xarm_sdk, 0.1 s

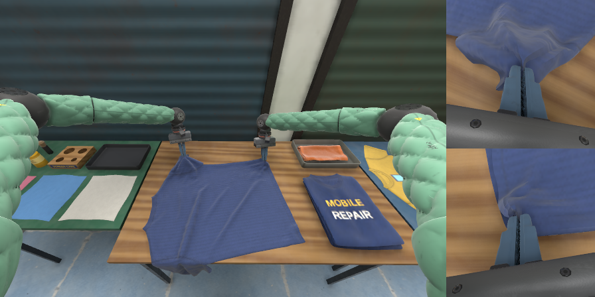R 800 -236 860, -39 -6 -92, -16 99 0, 2. L 787 221 904, -38 -10 -92, -23 97 -1, 3. Base. Head 0 41. Camera 152 0 1514, 74 0 -67, 0 -100 0
right.set_servo_cartesian([800.2, -235.9, 860.0, 179.8, -23.5, -170.8])
right.set_gripper_position(16)
left.set_servo_cartesian([786.7, 221.0, 903.7, -179.6, -22.8, -166.6])
left.set_gripper_position(21)
base.move(0.0, 0.0, 0.0)
head.move(0.1, 41.2)

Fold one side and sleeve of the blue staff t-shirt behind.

right.set_servo_cartesian([790.9, -237.9, 866.0, 180.1, -18.9, -171.4])
right.set_gripper_position(0)
left.set_servo_cartesian([767.7, 217.3, 915.9, -179.6, -18.6, -167.1])
left.set_gripper_position(0)
head.move(0.1, 41.1)
